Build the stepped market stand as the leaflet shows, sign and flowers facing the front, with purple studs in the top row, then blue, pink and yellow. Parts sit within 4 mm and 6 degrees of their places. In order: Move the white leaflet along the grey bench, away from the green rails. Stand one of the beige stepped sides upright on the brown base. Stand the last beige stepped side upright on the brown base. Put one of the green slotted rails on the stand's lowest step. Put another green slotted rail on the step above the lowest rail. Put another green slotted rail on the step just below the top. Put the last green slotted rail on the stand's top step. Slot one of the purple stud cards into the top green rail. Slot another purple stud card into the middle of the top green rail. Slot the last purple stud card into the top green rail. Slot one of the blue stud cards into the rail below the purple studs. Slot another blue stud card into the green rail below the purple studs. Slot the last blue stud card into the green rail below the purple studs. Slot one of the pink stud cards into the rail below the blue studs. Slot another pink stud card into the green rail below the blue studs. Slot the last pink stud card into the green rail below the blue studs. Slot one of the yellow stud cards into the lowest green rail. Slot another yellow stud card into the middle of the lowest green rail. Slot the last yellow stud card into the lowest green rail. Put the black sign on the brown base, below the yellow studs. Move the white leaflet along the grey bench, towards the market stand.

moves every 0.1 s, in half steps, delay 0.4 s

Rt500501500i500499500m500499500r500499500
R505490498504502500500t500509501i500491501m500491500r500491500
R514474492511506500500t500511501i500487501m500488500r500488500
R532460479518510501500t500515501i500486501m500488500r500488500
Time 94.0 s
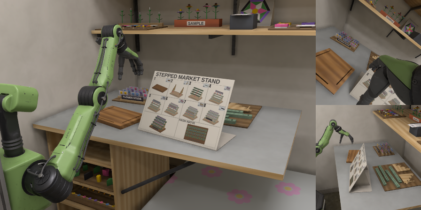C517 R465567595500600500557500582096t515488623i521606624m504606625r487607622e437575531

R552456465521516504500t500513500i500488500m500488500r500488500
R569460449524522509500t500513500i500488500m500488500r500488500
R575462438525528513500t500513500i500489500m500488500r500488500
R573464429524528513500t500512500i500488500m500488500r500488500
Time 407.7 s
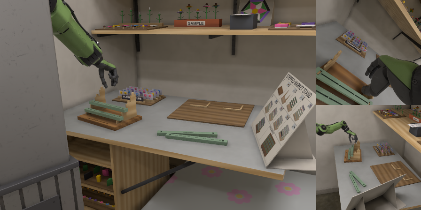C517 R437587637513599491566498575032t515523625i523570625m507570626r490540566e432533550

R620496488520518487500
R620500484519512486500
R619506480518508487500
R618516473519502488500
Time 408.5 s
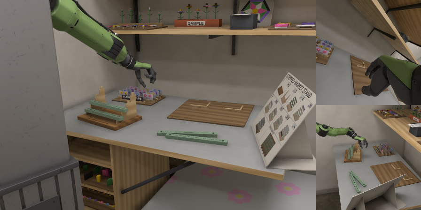C517 R488586635530595512579469553032t515523625i523570625m507570626r490540566e454528544

R575556424494474501500
R566558414489472505500
R558554407486472508500
R552550402483474511500
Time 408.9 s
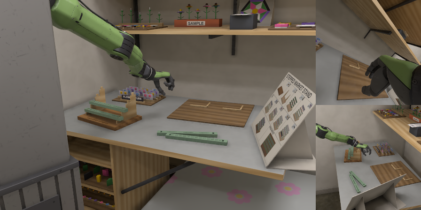C517 R511596625533592522571460559032t515523625i523570625m507570626r490540566e466527535

R547546398480476510500
R543540391479478511500
R538532387477478512500
R535526386477478512500
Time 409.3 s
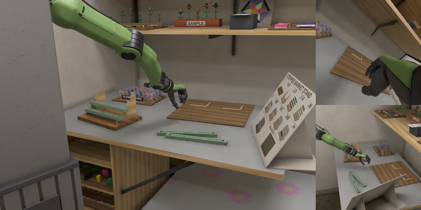C517 R525608605524595520558469575032t515523625i523570625m507570626r490540566e476525524

R530522387480480513500
R520518405483484511500
R512518429490488506500
R504518457495494503500
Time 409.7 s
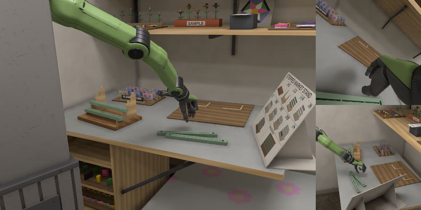C517 R534616581514599507546487588032t515523625i523570625m507570626r490540566e483523515

R496516479
R495510492500498500500
R499504498
hold
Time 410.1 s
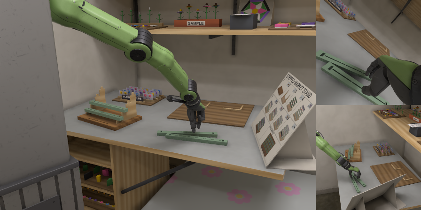C517 R538621562507600498536500593032t515523625i523570625m507570626r490540566e485524508

hold
hold
R500510500e502508499
R500524500e502524499
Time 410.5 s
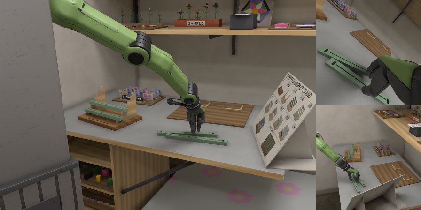C517 R537623561507600498535500594032t515523625i523570625m507570626r490540566e484527507

R500534500e500534500
R500534500e500534500
R500522500e500522500
hold
hold
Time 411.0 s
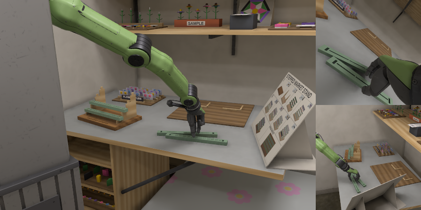C517 R537625561507600498535500594032t515523625i523570625m507570626r490540566e484529507

hold
hold
hold
Rt500506500i500495500m500494500
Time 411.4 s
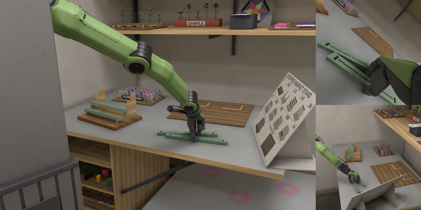C517 R538630561507600498535500594032t515523625i523570625m507570626r490540566e484534507

hold
Rt500506500i500495500m500494500
Rt500501499i500495500m500499499
Rt500505498i500498499m500497498
Rt500509498i500498499m499496498r500500497
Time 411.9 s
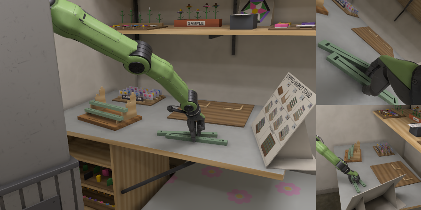C517 R537630561507600498535500594027t515526625i523567625m507567626r490540566e484534507

hold
Rr500500497
Rt501507498i500497499m500496499r500500497
hold
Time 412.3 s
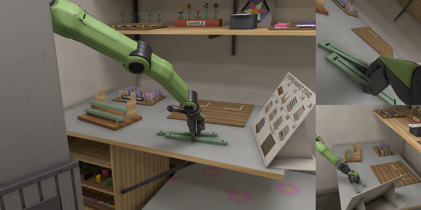C517 R537630561507600498535500594023t515527624i524565625m507565625r490540566e484534507

hold
Rm500497499r500499500
hold
hold
Rr500499500
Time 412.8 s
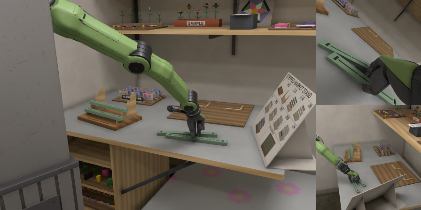C517 R537630561507600498535500594022t515528624i524565625m506565625r490540561e484534507

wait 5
R500494500
R500482500e500482500
R500466500e500466500
R497458499e500458500
R497462499e499464498
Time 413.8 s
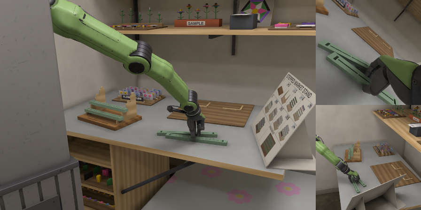C517 R537630561507600498535500594022t515528624i524565625m506565625r490538561e484534507

R499478498e499480498
hold
hold
hold
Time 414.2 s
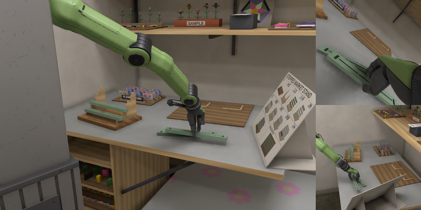C517 R537623561507600498535500594022t515528624i524565625m506565626r490538561e484528507

hold
R499496503
R502482515500502500500
R504466533502504499500
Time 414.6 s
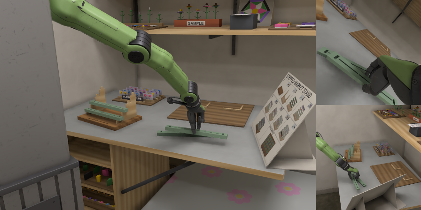C517 R537622561507600498535500594022t515528624i524565625m506565626r490538561e484525507

R497458559504508495500
R486458580508508495500
R472458598513508494500
R461460607516508492500
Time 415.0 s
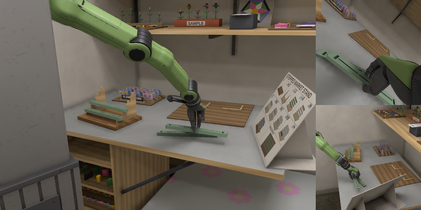C517 R538619563507600498536500593022t515528624i524565625m506565626r490538561e485524507

R450462609518508491500
R443462604519506493500
R437462599519506493500
R431460597519504493500
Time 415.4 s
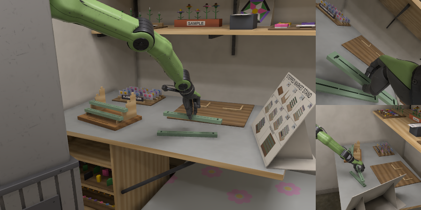C517 R534610582511599505542491591022t515528624i524565625m506565626r490538561e486516514

R426458593519502493500
R421458589517504494500
R417454585517504494500
R413452580516504495500
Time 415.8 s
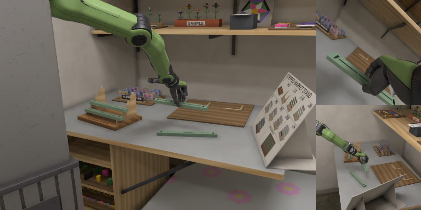C517 R521602605517597518545476586022t515528624i524565625m506565626r490538561e484513522

R410450575513506494500
R404452569510508496500
R397460565503510498500
R392468558494512501500
